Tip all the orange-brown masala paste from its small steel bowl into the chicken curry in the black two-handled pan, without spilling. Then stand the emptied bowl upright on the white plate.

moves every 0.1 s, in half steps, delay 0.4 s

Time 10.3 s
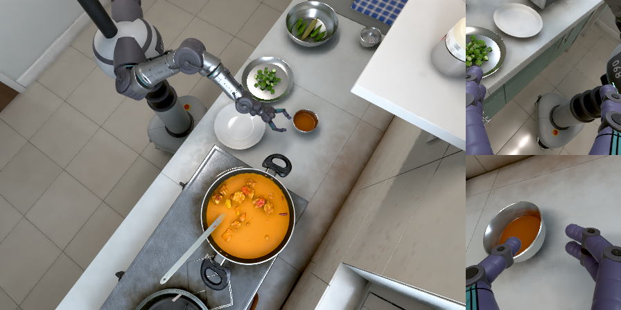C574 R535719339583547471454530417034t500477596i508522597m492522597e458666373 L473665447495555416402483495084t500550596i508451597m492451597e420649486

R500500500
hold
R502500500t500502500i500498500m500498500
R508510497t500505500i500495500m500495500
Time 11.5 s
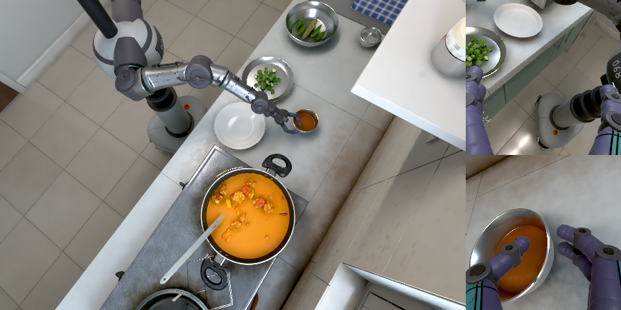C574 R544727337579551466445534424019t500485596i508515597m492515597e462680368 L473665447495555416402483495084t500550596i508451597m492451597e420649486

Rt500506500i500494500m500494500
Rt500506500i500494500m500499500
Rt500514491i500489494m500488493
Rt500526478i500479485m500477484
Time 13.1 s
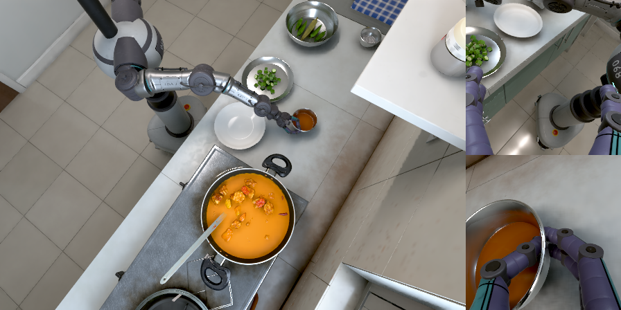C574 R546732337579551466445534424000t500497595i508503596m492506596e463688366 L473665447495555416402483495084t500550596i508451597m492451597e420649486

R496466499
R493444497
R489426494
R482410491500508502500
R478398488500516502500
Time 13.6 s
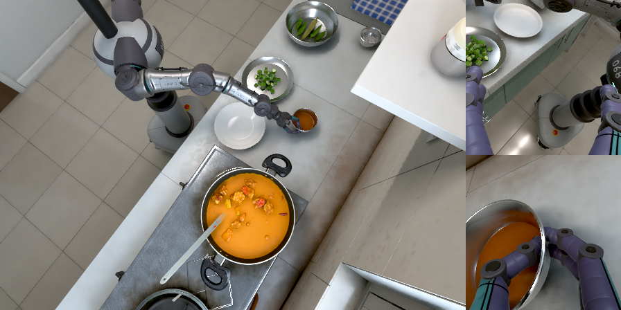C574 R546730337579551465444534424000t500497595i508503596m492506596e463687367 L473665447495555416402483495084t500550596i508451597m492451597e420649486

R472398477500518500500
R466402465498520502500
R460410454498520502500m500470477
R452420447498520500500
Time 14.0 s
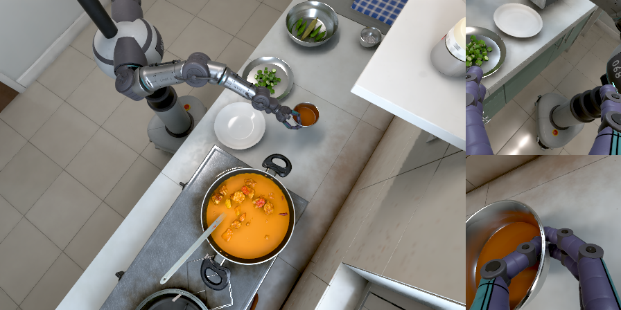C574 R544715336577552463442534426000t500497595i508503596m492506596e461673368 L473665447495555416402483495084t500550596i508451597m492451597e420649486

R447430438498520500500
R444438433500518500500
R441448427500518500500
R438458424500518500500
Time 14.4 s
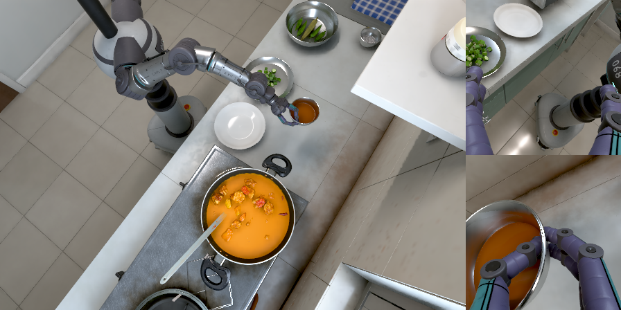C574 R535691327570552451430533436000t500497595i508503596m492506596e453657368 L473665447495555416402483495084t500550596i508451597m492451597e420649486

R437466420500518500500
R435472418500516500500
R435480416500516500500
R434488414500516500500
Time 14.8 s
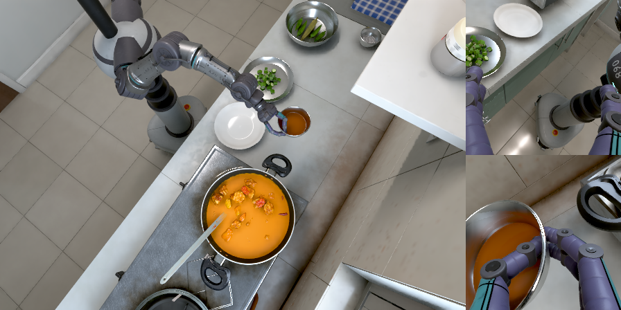C574 R524680314563552442423532445000t500497595i508503596m492506596e448650365 L473665447495555416402483495084t500550596i508451597m492451597e420649486

R434494414498514502500
R435498416499514504500
R435500416495514507500
R437502416493514509500
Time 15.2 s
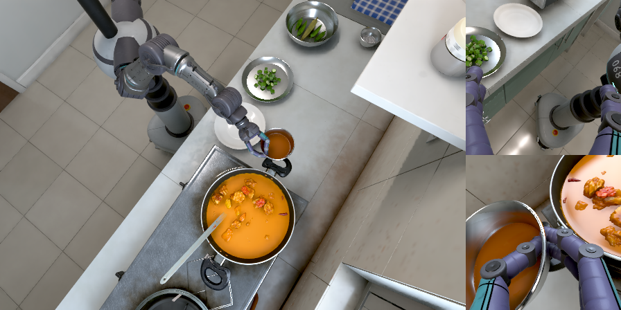C574 R507673293554552434416532457000t500497595i508503596m492506596e441644355 L473665447495555416402483495084t500550596i508451597m492451597e420649486

R440506421494512513500
R445508428493512516500
R458506444492510512500
R471504462495506509500
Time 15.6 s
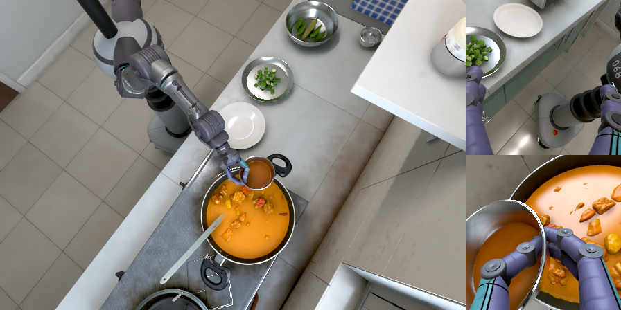C574 R494673277546552428411528464000t500497595i508503596m492506596e438643348 L473665447495555416402483495084t500550596i508451597m492451597e420649486

R482502481
hold
R500498500498500500500
Rt500529471m500470476
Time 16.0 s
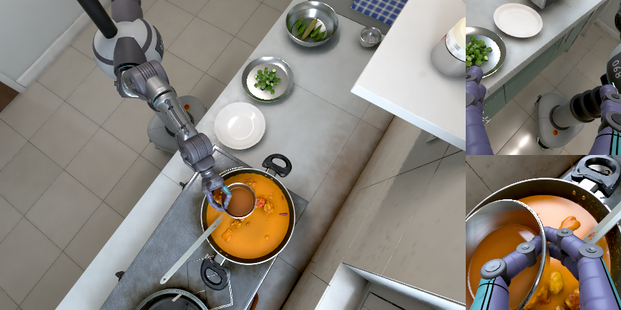C574 R481675260533553422406517471000t500497595i508503596m492506596e436647339 L473665447495555416402483495084t500550596i508451597m492451597e420649486

hold
R500498500500500502500
R510492496494498513500
R517488491488494526500
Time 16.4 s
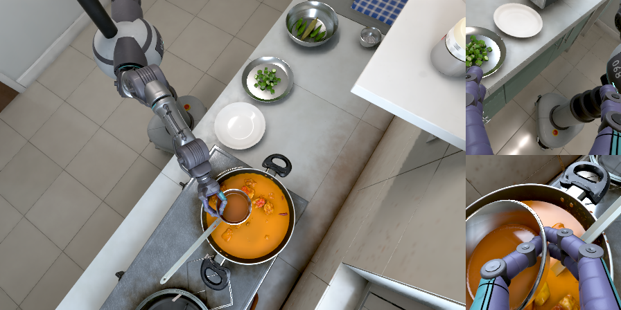C574 R480675258532553421405515472000t500497595i508503596m492506596e436647338 L473665447495555416402483495084t500550596i508451597m492451597e420649486

R514486487487492533500
R508486486485492533500
R504488487485494533500
R500490488485494533500
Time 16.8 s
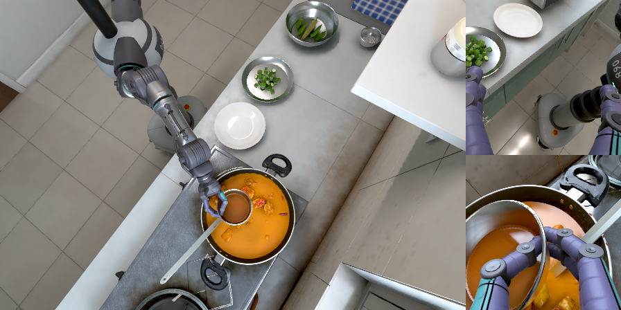C574 R481675258530552420405510471000t500497595i508503596m492506596e437648338 L473665447495555416402483495084t500550596i508451597m492451597e420649486

R498492490485494533500
R497492492485494533500
R497494494485494533500
R497494494483494531500
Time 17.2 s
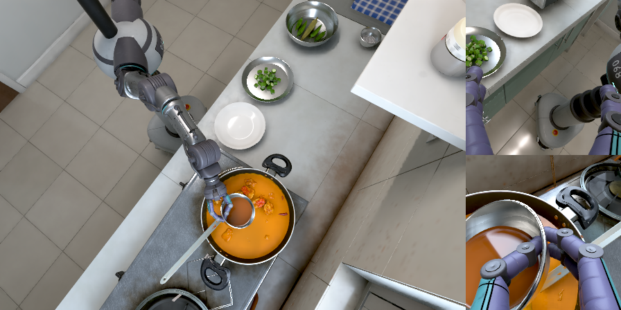C574 R483672255520550416408479466000t500497595i508503596m492505596e441654335 L473665447495555416402483495084t500550596i508451597m492451597e420649486

R502494498483492531500
R506494501481492532500
R511496504481494530500
R513496506481494530500
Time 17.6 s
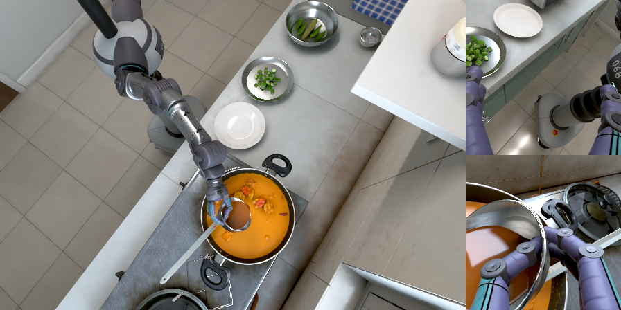C574 R482670253512544411419453466000t500497595i508503596m492505596e444657335 L473665447495555416402483495084t500550596i508451597m492451597e420649486

R513496506479494530500
R514496508479494528500
R516498507479494528500
R516498509479492528500
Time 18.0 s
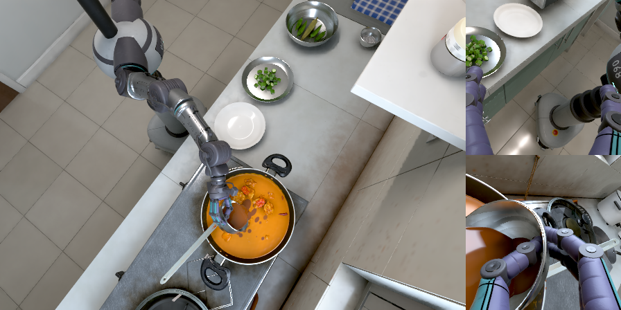C574 R484670253507535407433433469000t500497595i508503596m492505596e446659336 L473665447495555416402483495084t500550596i508451597m492451597e420649486

R516496509479492528500
R516496511477492528500e515514516
R516496511477492528500e515518518
R519496513476492526500
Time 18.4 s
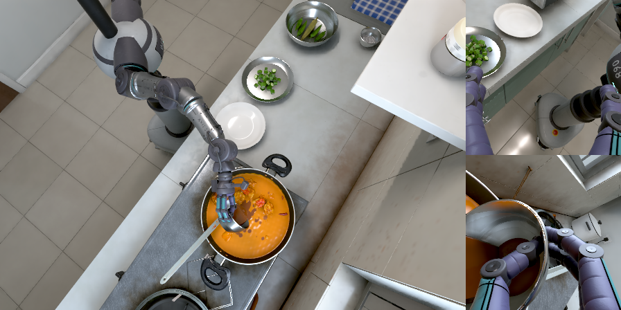C574 R487669254506521402451415479000t500497595i508503596m492505596e451663340 L473665447495555416402483495084t500550596i508451597m492451597e420649486

R519496515476492525500
R517494517476492525500
R517496517476490526500
R517498517474490525500i500472477m500471475
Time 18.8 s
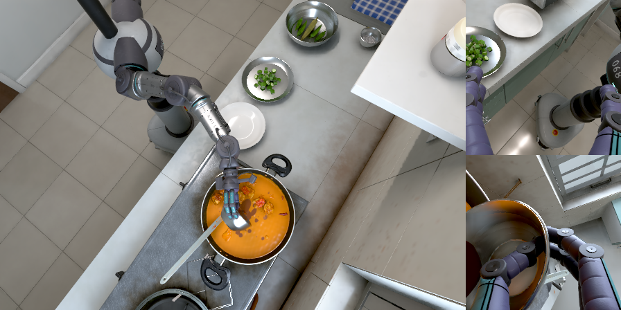C574 R491668257509503401475403494000t500497595i508504596m492505596e456668345 L473665447495555416402483495084t500550596i508451597m492451597e420650486

R515500518476492523500
R513500516479492520500
R508500509486494513500
R503500504493498505500
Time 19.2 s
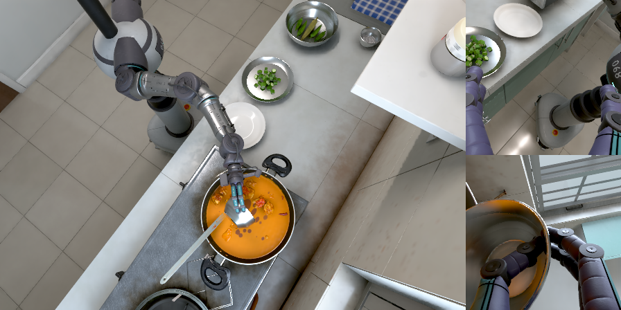C574 R496667260517487402495401512000t500497595i508504596m492505596e460677350 L473665447495555416402483495084t500550596i508451597m492451597e420650486

R500500500494500503500
R498500500496498503500
R498500500498498502500
R500498500
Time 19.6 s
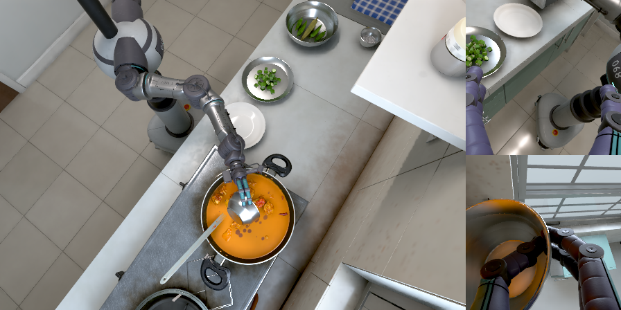C574 R498667263524477406506403525000t500497595i508504596m492505596e461684352 L473665447495555416402483495084t500550596i508451597m492451597e420650486

hold
hold
hold
hold
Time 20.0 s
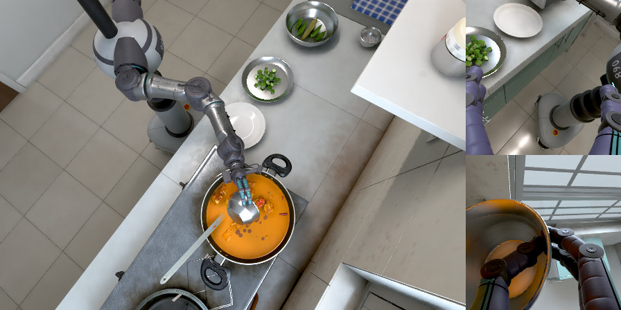C574 R498667263526475407508404528000t500497595i508504596m492505596e462686352 L473665447495555416402483495084t500550596i508451597m492451597e420650486

Rt500528472
R498498498502500498500
R495490495515500491500
R493482493526498483500
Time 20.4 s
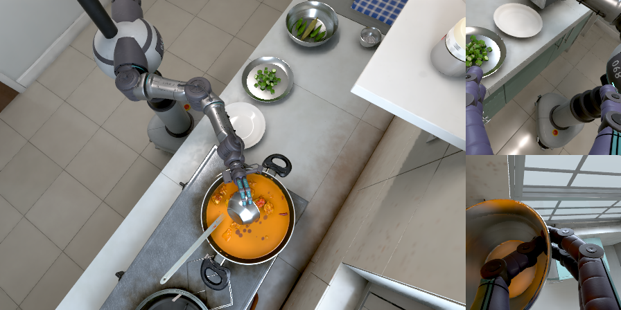C574 R498667263526475407508404527000t500497595i508504596m492505596e462686352 L473665447495555416402483495084t500550596i508451597m492451597e420650486

R491476495529496479500 L498498500
R492476499529496481500
R495478505529496481500
R496480511531496480500
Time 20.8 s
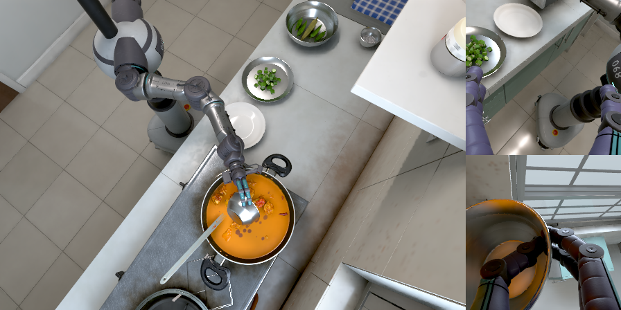C574 R498666262525479405505403523000t500497595i508504596m492505596e461683352 L473665447495555416402483495084t500550596i508451597m492451597e420650486

R495482515531498480500
R496486521529498479500
R497492529529496479500
R496496535531496480500
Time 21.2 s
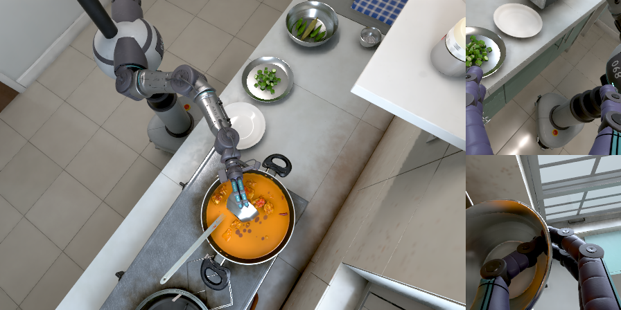C574 R496662262526496403489401501000t500497594i508504596m492505596e457666351 L473665447495555416402483495084t500550596i508451597m492451597e420650486

R497502539531496480500t500528474i500472476
R498508545529496481500
R497516553529498481500
R496522558531498480500
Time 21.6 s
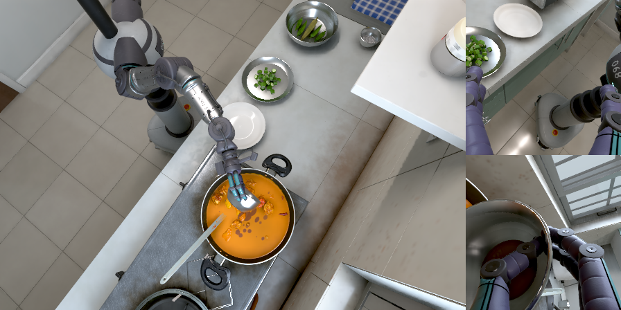C574 R496659267529514405473406478000t500497594i508504596m492505596e449653352 L473665447495555416402483495084t500550596i508451597m492451597e420650486

R497528562531496478500
R497532563529496479500
R495538566529498481500
R494546568531498480500
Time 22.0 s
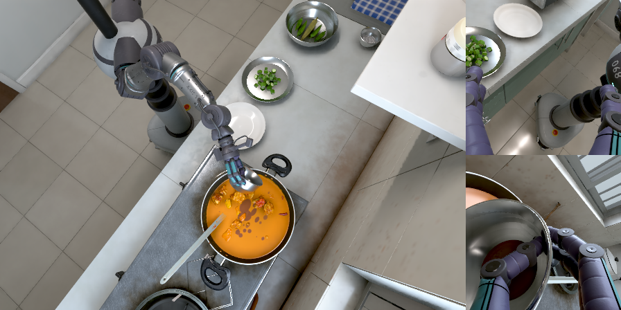C574 R495661278535530411461419457000t500497594i508504596m492505596e443645356 L473665447495555416402483495084t500550596i508451597m492451597e420650486

R494550570531496480500
R492554572531496480500
R490558571531498480500
R490562569531498480500i500471475
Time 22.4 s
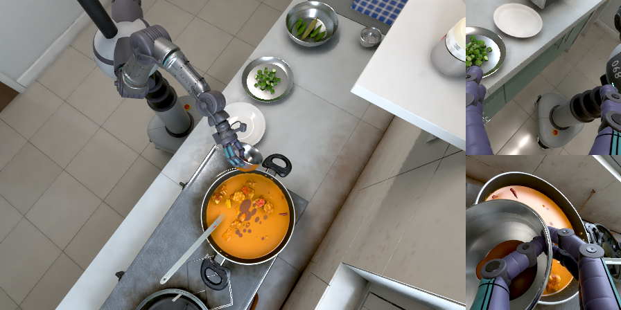C574 R495669292543543421450438439000t500497594i508504596m492505596e438640364 L473665447495555416402483495084t500550596i508451597m492451597e420650486

R487566567529496481500
R487570563529496481500
R484574562531496480500e507506517
R482576558529496481500e517512515
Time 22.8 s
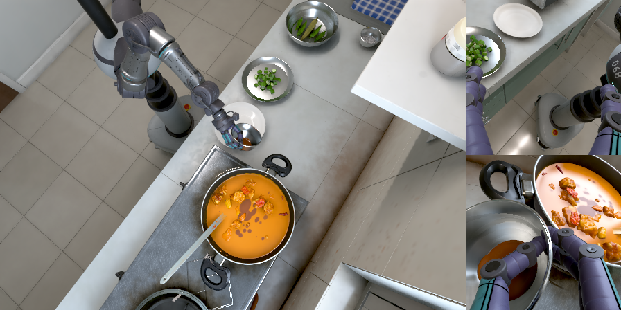C574 R493683310553554435443465425000t500497594i508504596m492505596e433638373 L473665447495555416402483495084t500550596i508451597m492451597e420650486

R481582556526498483500
R480584550522498486500
R479584542516498489500
R480580534509498494500
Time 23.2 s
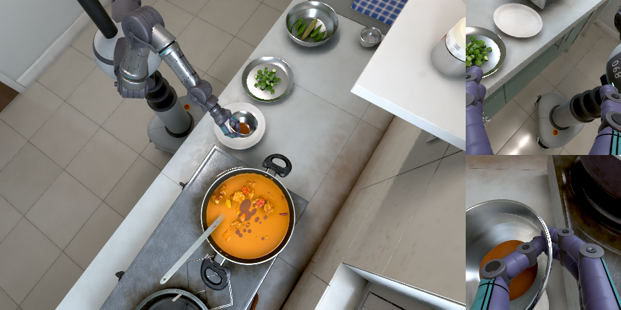C574 R491697322563557447442489419000t500497594i508504596m492505596e433639377 L473665447495555416402483495084t500550596i508451597m492451597e420649486

R486568523504500497500
R492552512e535546514
R495534505
R498522502
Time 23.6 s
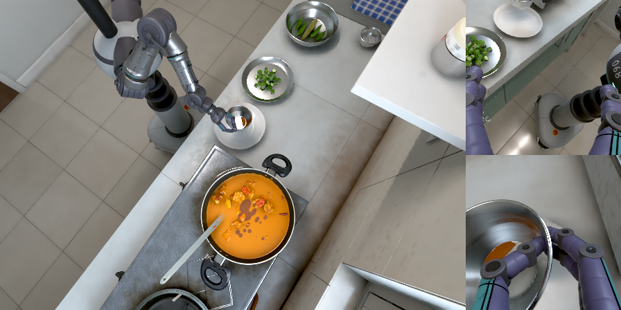C574 R487716334570558458443509418000t500497594i508504596m492505596e441645379 L473665447495555416402483495084t500550596i508451597m492451597e420649486

R500512500
R500506500
R498504500
Rt500527475i500471474m500470474
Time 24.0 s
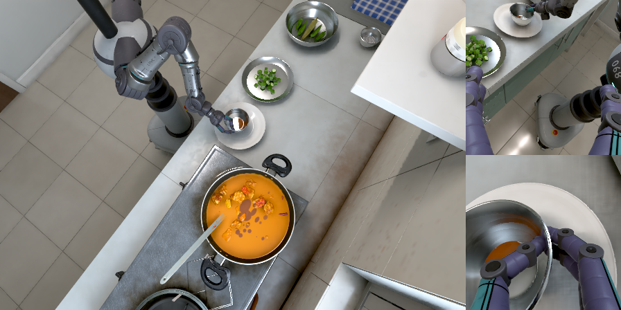C574 R485728337570558459443510418000t500497594i508504596m492505596e449655382 L473665447495555416402483495084t500550596i508451597m492451597e420649486

hold
hold
R500500500t500521485i500477484m500477484
R500502500t500507497i500492497m500492497
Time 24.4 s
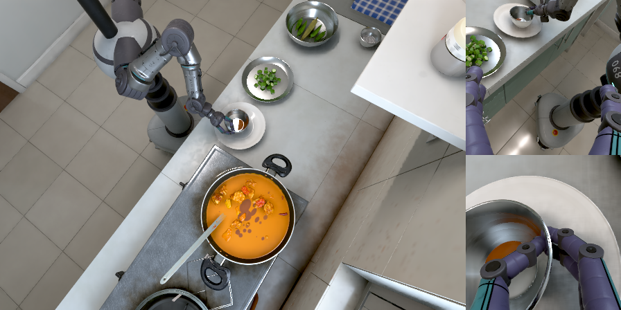C574 R485730337570558459443510418000t500497594i508504596m492505596e450657382 L473665447495555416402483495084t500550596i508451597m492451597e420649486

Rt500499500i500501500m500501500
hold
Rt500500499
Rt500500499i500500499m500500499
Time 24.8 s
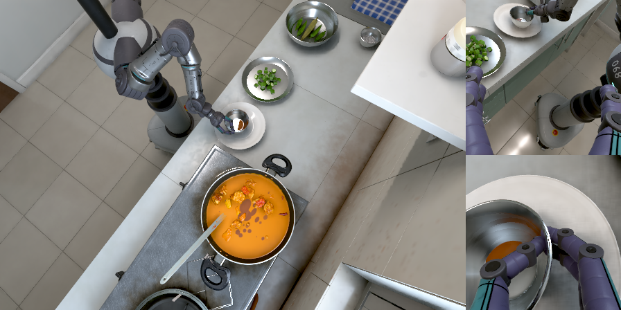C574 R484730337570558459443510418000t500497595i508504596m492505596e451657382 L473665447495555416402483495084t500550596i508451597m492451597e420649486

Rt500497499i500503499m500502499
R500496498t500492500i500508499m500507499
R498486498t500486501i500512500m500510500
R496476499t500486502i500513501m500512501
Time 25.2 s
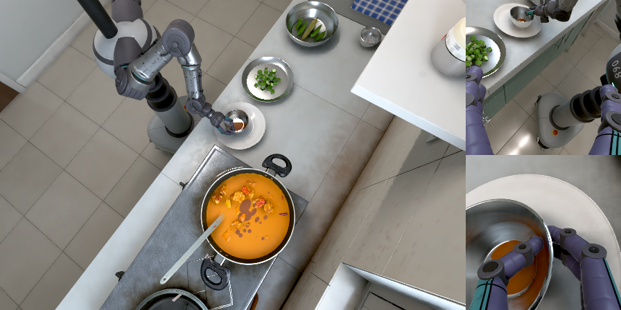C574 R484730337570558459444510418001t500495595i508506597m492507597e451657382 L473665447495555416402483495084t500550596i508451597m492451597e420649486

R497460496t500487501i500513501m500512501
R501444496t500488500i500512500m500512500
R509430494t500488500i500512500m500513500e449448499
R521424490t500488500i500512500m500513500e446450495
